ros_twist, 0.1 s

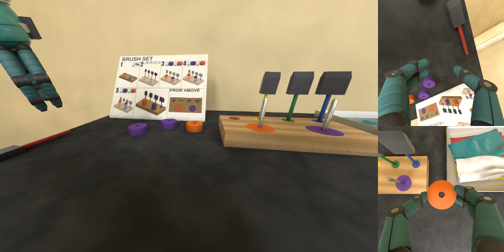R 415 -486 175, 47 -4 -88, -9 -100 0, 48, tips 0 -32 145, 12 33 147, -12 32 146. L 461 301 124, 22 -2 -97, 65 75 14, 47, tips 0 33 145, 12 -31 146, -12 -32 147. Base. Head 0 20. Camera 193 0 159, 94 0 -34, 0 -100 0

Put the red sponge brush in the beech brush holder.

right_twist: {linear: {x: 0.000, y: 0.000, z: 0.000}, angular: {x: 0.00, y: 0.00, z: 0.00}}
right_gripper: {position: 0.033}
right_thumb: {thumb_x: 0.000, thumb_y: 0.000, thumb_z: 0.000}
right_index: {index_x: 0.000, index_y: 0.000, index_z: 0.000}
right_middle: {middle_x: 0.000, middle_y: 0.000, middle_z: 0.000}
left_twist: {linear: {x: -0.044, y: 0.119, z: -0.069}, angular: {x: -0.12, y: 0.11, z: 0.69}}
left_gripper: {position: 0.048}
left_thumb: {thumb_x: 0.000, thumb_y: 0.000, thumb_z: 0.000}
left_index: {index_x: 0.000, index_y: 0.000, index_z: 0.000}
left_middle: {middle_x: 0.000, middle_y: 0.000, middle_z: 0.000}
cmd_vel: {linear: {x: 0.000, y: 0.000}, angular: {z: 0.00}}
head: {pan: 0.00, tilt: 0.00}
